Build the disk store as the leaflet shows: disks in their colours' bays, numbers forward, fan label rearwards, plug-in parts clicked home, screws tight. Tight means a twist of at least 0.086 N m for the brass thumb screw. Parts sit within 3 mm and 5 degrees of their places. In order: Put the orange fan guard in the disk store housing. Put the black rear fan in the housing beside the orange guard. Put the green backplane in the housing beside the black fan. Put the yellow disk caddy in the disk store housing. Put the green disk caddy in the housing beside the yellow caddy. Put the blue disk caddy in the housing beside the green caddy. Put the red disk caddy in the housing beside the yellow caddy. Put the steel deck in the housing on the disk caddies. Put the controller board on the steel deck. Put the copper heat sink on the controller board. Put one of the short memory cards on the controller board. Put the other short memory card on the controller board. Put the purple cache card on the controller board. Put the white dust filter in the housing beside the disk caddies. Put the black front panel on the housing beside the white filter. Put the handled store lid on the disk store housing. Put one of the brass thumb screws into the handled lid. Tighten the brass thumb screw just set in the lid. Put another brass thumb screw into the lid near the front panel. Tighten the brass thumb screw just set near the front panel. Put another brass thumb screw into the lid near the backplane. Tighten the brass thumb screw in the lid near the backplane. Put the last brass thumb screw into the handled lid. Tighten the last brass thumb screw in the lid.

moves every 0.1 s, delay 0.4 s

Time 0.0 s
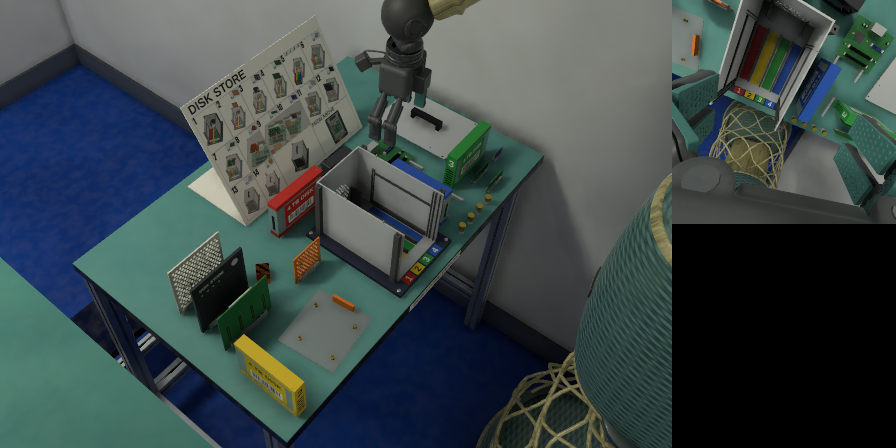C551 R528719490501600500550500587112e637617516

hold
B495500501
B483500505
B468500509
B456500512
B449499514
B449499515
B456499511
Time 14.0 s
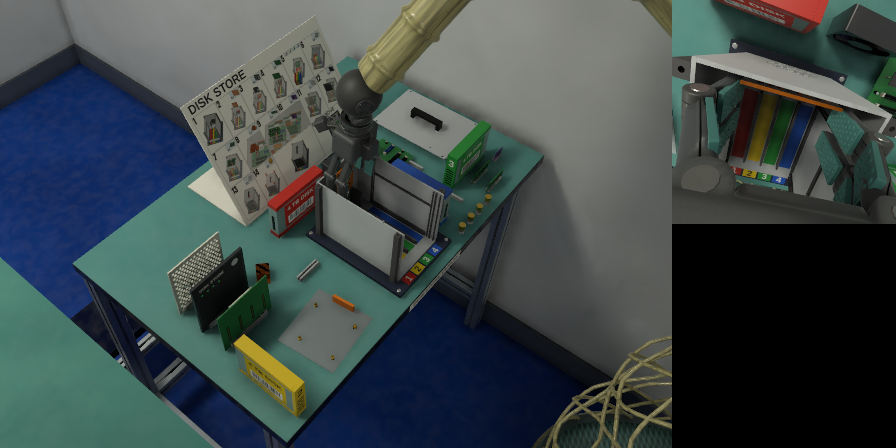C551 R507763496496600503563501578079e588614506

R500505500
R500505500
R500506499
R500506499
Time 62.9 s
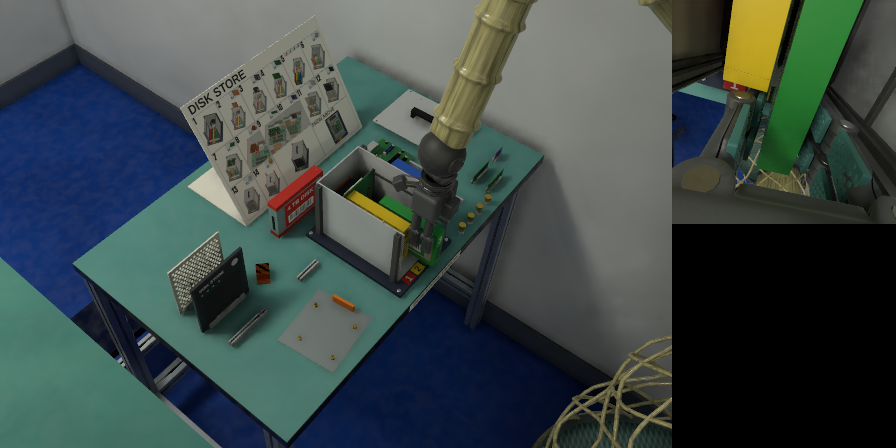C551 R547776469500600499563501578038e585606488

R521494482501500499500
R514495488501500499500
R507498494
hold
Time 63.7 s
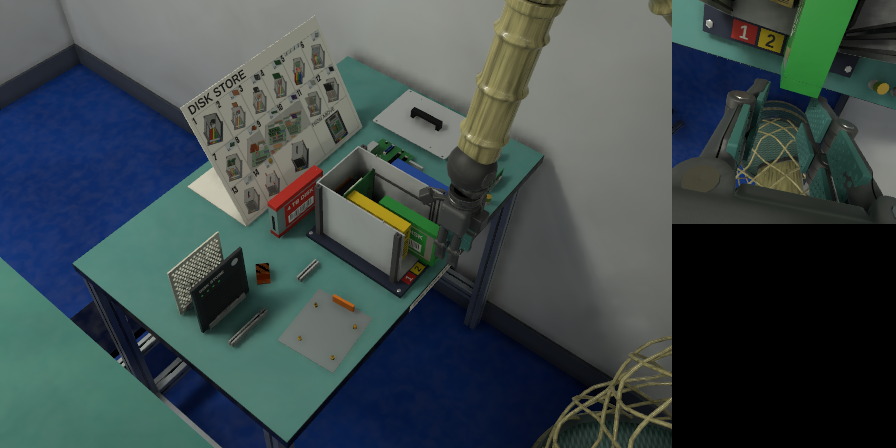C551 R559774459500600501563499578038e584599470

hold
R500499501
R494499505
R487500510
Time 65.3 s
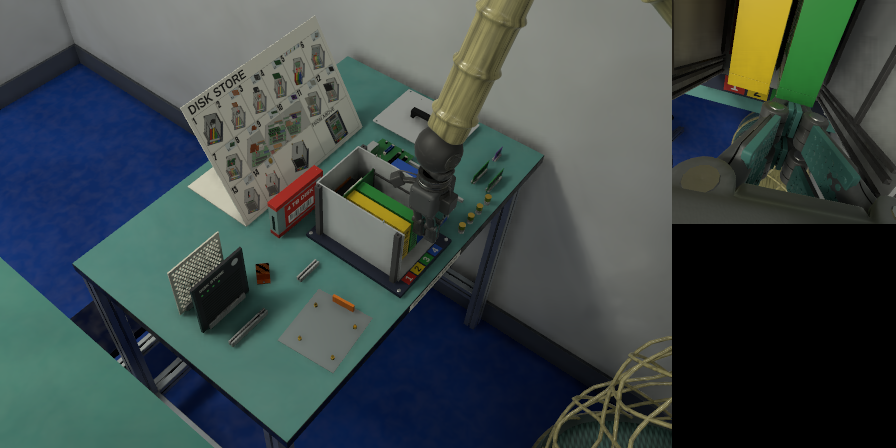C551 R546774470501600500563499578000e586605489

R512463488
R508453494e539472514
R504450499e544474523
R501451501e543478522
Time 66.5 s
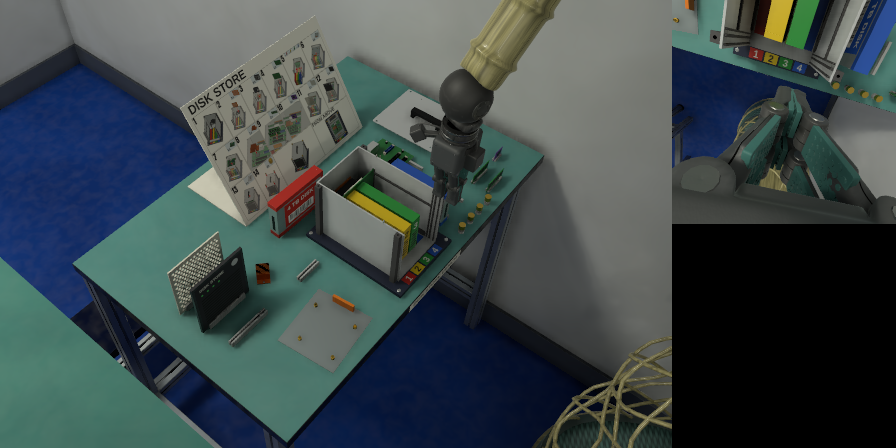C551 R551738465500600501563499578000e616584495

hold
R500500501500499500500
R499500501500498500500
R499500501500496500500e500500500
R499500502500495500500e500500499
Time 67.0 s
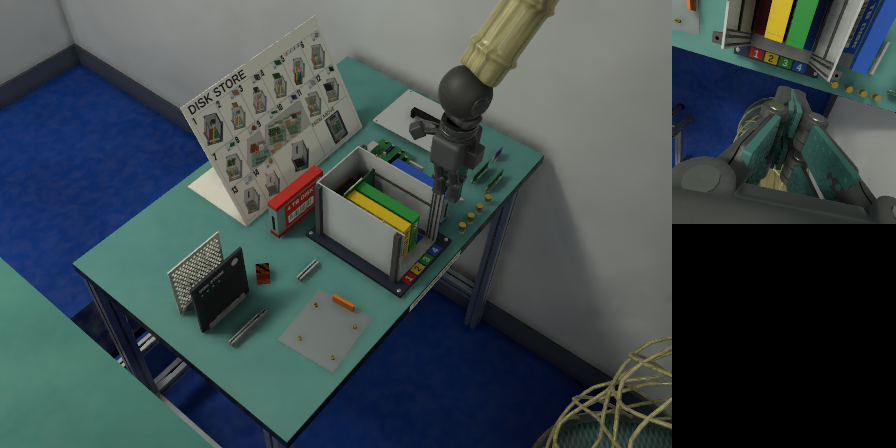C551 R551738465501600501563499578000e616583495

R498499503500494500500e501500500
R498499503500492500500
R498500504500491500500e500501501
R498500505500490500500e499500499
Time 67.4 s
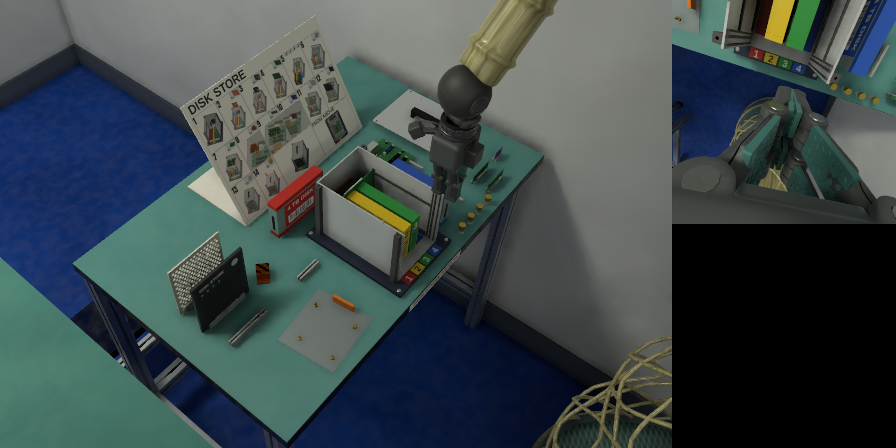C551 R551738466501600501560499580000e616584496

R498500504500489500500e500500501
R497500505500488500500e500501502
R497500507500487500500e500501502
R497499507500485500500e500501502
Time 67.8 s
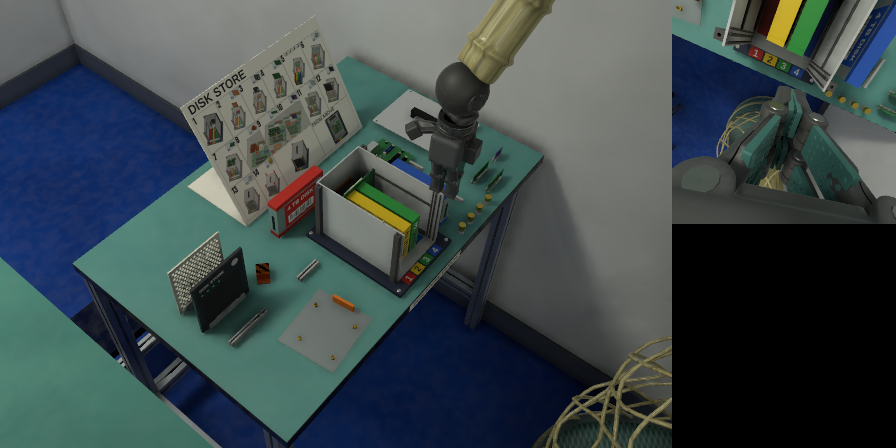C551 R550738467501600500551499586000e617584497

R496499507500484500500e500501502
R496500508500484500500e500501502
R496500508500483500500e500501502
R496500509501482500500e501501503
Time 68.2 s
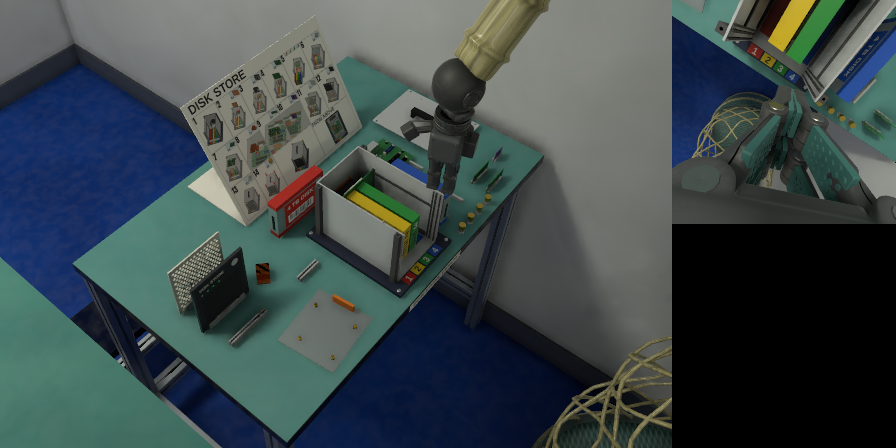C551 R549738470501600500534500594000e617584497

R496499510501481500500e501501503
R496499510500480500500e501501503
R496500510500480500500e500501503
R497500510500479500500e500501503
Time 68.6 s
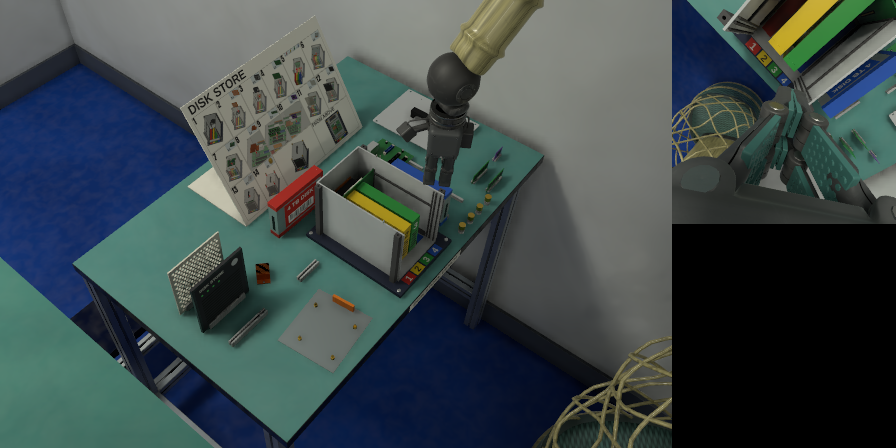C551 R547738473501600500513500599000e617585499

R496500511500478500500e501501503
R496500511500478500500e501501503
R496500511500478500500e500501503
R496499512500477500500e500501503
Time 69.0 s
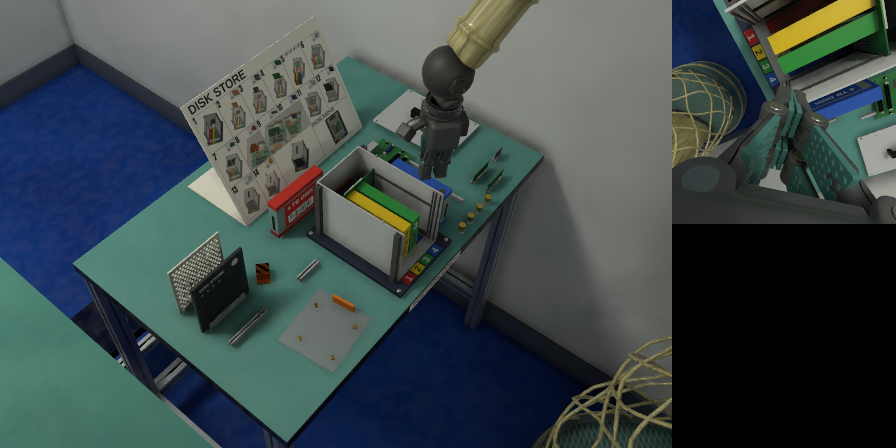C551 R545738478501600500480500598000e617586500

R496500512501477500500e501501503
R496500512501477501500e501502503
R496500512500477500500e501501503
R497499512500477500500e500501503
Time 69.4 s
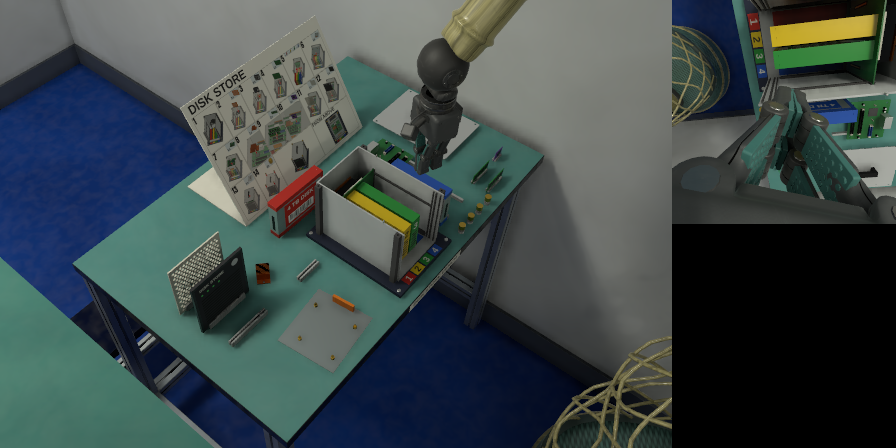C551 R543738483501600500449500586000e617587502

R497500512500476500500e501501503
R497500512500476500500e501502503
R497500512500477500500e500502503
R497499513501478500500e500501503
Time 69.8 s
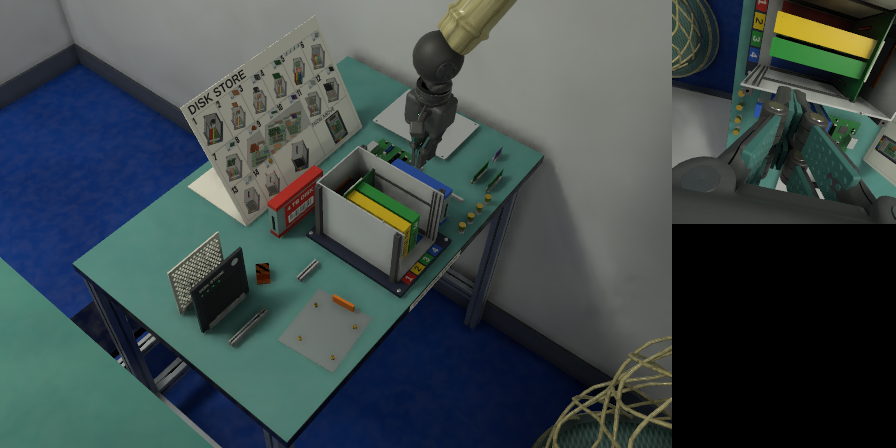C551 R542738488500600500422500563000e618587504

R498500512501478500500e500501503
R498500511500478500500e501501502
R498500512500479500500e501501502
R498500512500479500500e501501503
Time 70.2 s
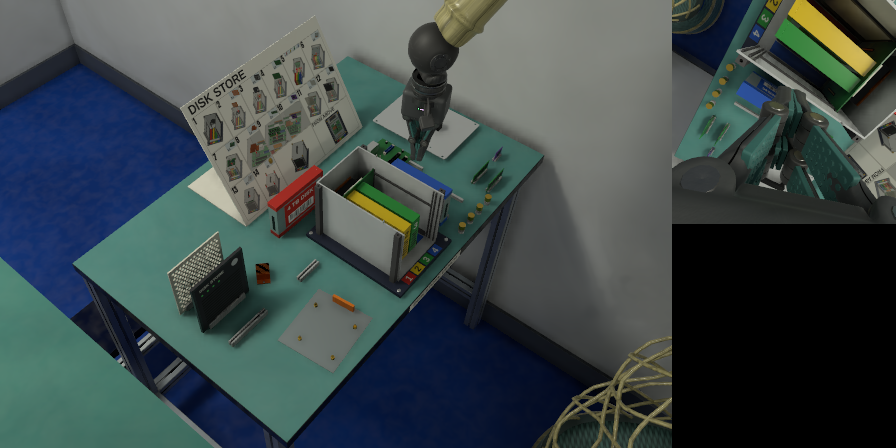C551 R540738494500600500405500532000e618588506

R498500511500480500500e501501503
R498500510501481500500e501501502
R498499510501481500500e501501502
R498499510500482500500e501501503
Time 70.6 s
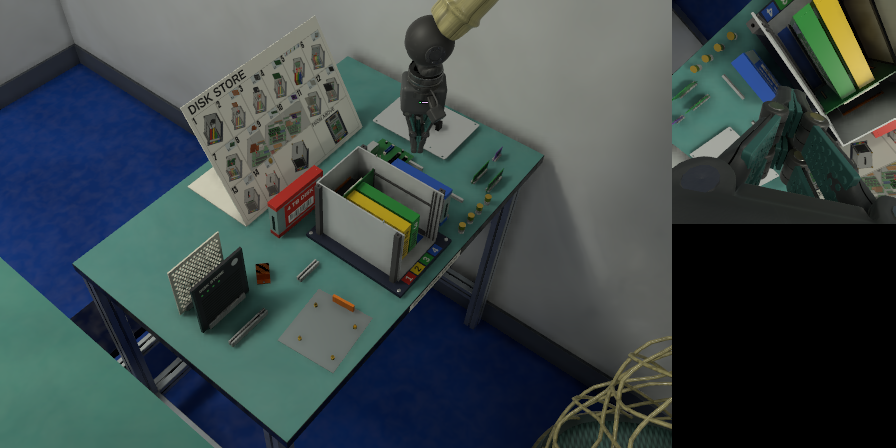C551 R539738499500600500400500499000e618589507

R499500509500483500500e500501503
R500500509500484500500e500501502
R499500508500485500500e501500501
R499499507500486501500e501501501
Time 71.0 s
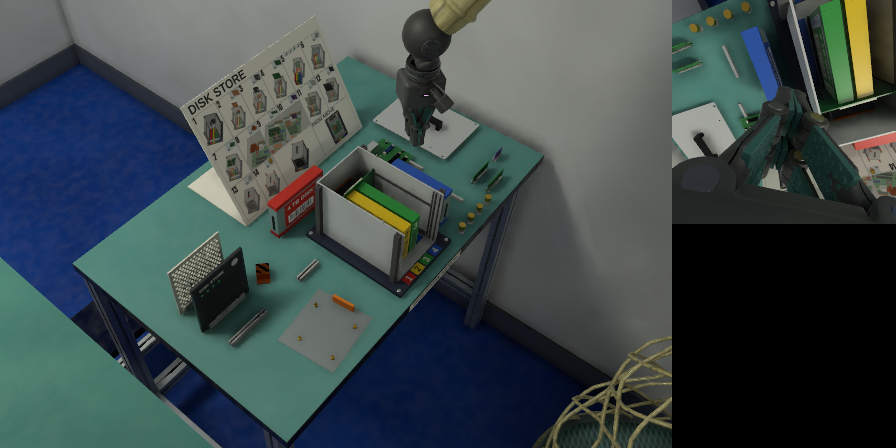C551 R539738504501600500404501473000e619590508

R499499507500487500500e500500501
R499499506501489500500e500501502
R499501506501490500500e500501502
R500500505500491500500e500501501
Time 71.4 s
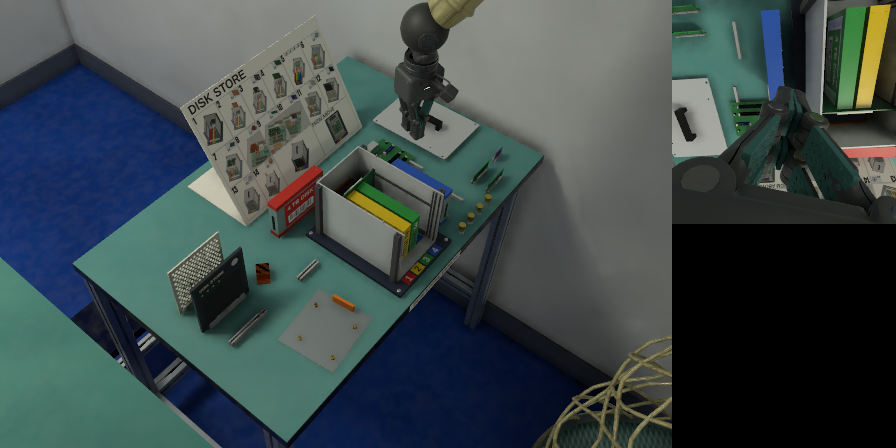C551 R538738508500600500415500447000e619591510

R500499504500492500500e500500501
R500499503500493500500e500500501
R500500503500494500500
R500500502500496500500
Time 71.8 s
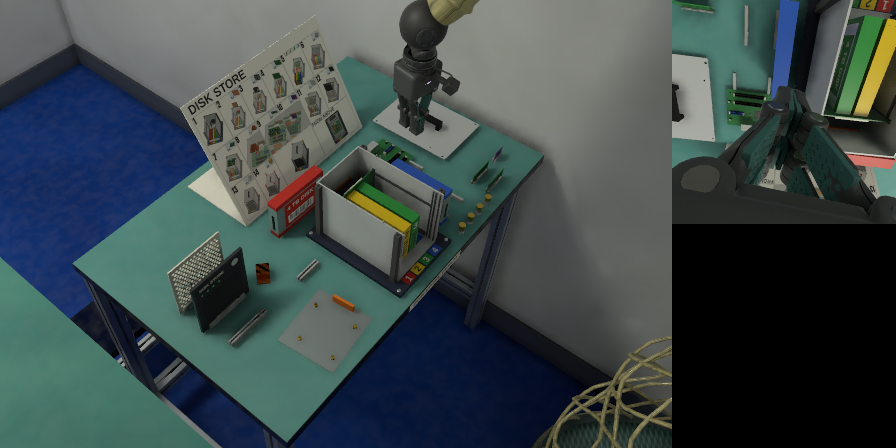C551 R537738511500600500426500433000e619591511

R500500501500497500500e500500498
hold
hold
hold
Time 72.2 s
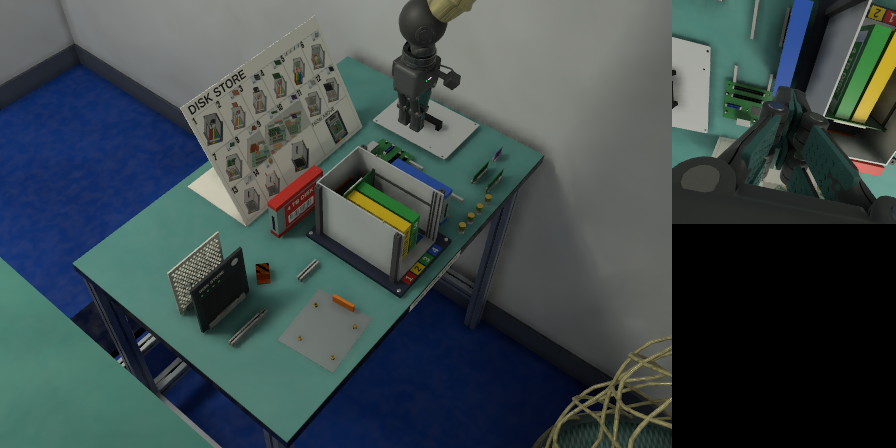C551 R537738513500600500434500425000e619591511

hold
hold
R500508500500500500540
R500518499500500500540
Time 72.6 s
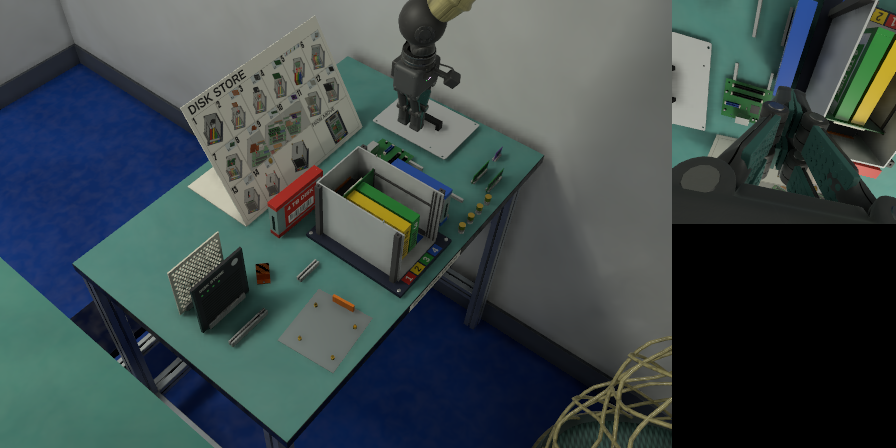C551 R537738514500600500436500423000e619591511

R500531500500500500540
R500540500500500500536
R500542500
R500539499
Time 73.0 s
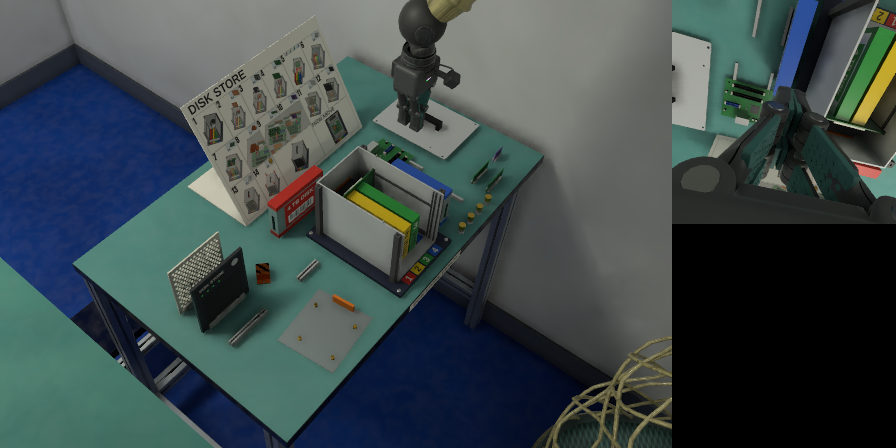C551 R537739514500600500436500423000e618592511

R500529499
R500518500
R500508500
hold
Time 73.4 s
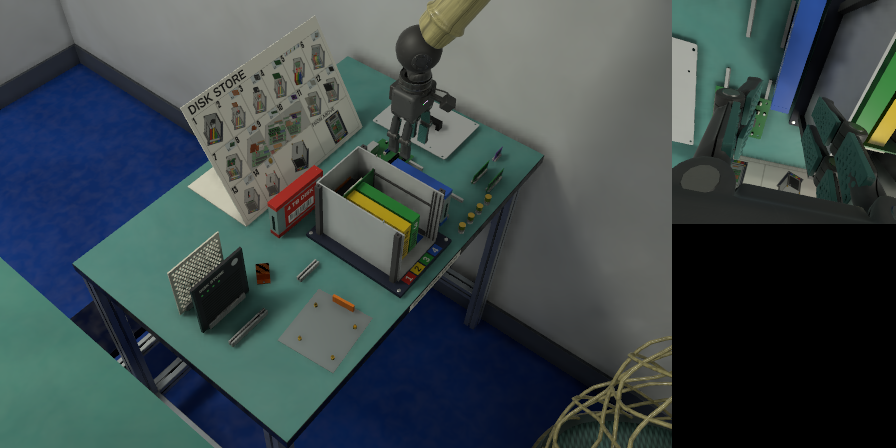C551 R537755514501600500436500423050e608600513

hold
hold
R500506499
R500514499
